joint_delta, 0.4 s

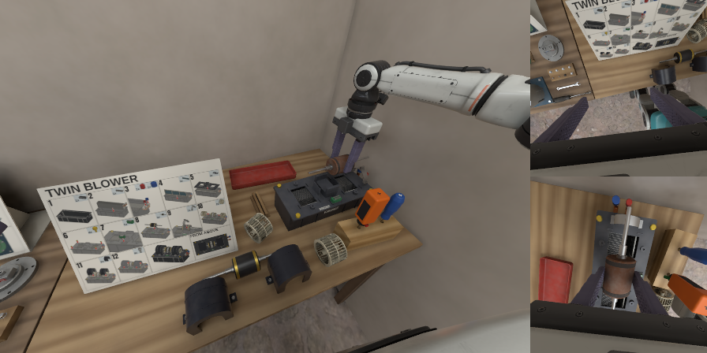R joints 107 50 -109 72 102 -88 103, 545 -385 199, 0 0 -100, -99 -12 0, 57. L joints 150 65 -113 112 -56 110 -132, 330 320 388, 0 0 -100, 0 -100 0, 128. Torso joints 405. Base. Camera 152 -21 561, 72 -19 -67, -25 -97 0

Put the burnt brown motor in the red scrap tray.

R503499501503500497503490 L500503500501499501499500 B501500506
